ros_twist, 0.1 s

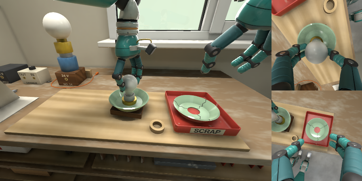R 479 -144 202, 40 8 -91, 31 -95 5, 69, tips 0 -43 145, 12 43 147, -12 42 146. L 530 94 115, 1 1 -100, -92 39 0, 50, tips 0 34 145, 12 -33 146, -12 -34 146. Base. Head 9 29. Camera 196 15 278, 86 14 -49, 16 -99 0

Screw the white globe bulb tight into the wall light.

right_twist: {linear: {x: 0.000, y: 0.000, z: 0.000}, angular: {x: 0.00, y: 0.00, z: 0.00}}
right_gripper: {position: 0.069}
right_thumb: {thumb_x: 0.000, thumb_y: 0.000, thumb_z: 0.000}
right_index: {index_x: 0.000, index_y: 0.000, index_z: 0.000}
right_middle: {middle_x: 0.000, middle_y: 0.000, middle_z: 0.000}
left_twist: {linear: {x: 0.000, y: 0.000, z: 0.000}, angular: {x: 0.00, y: 0.00, z: 0.00}}
left_gripper: {position: 0.038}
left_thumb: {thumb_x: 0.000, thumb_y: 0.061, thumb_z: 0.000}
left_index: {index_x: 0.000, index_y: -0.051, index_z: 0.000}
left_middle: {middle_x: 0.000, middle_y: -0.051, middle_z: 0.000}
cmd_vel: {linear: {x: 0.000, y: 0.000}, angular: {z: 0.00}}
head: {pan: 0.00, tilt: 0.00}
